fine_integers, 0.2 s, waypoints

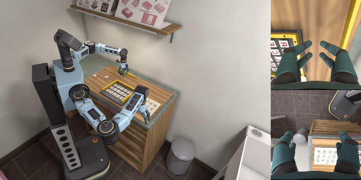R 392 -343 163, 0 0 -100, -50 86 0, 112, tips 19 -66 131, 19 66 131, -19 66 131, -19 -66 131. L 532 257 95, -2 -2 -100, 90 44 -2, 19, tips 19 18 131, 19 -18 131, -19 -17 131, -19 18 131. Base. Camera 26 -937 967, 37 68 -64, 90 -44 5
39225,-34319,16326,8169,-30309,-45,11170,1857,-6598,13110,1857,6594,13111,-1857,6596,13111,-1857,-6587,13115,53182,25687,9454,-16562,-26658,383,1903,1851,1770,13070,1857,-1753,13121,-1857,-1738,13101,-1857,1776,13140,0,0,0

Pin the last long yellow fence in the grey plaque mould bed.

39235,-34352,16291,8170,-30307,-35,11170,1857,-6583,13116,1857,6567,13122,-1857,6567,13122,-1857,-6567,13123,58155,36504,8416,-16730,-26543,434,1921,1851,1735,13064,1857,-1731,13111,-1857,-1673,13089,-1857,1766,13145,12,-40,-1
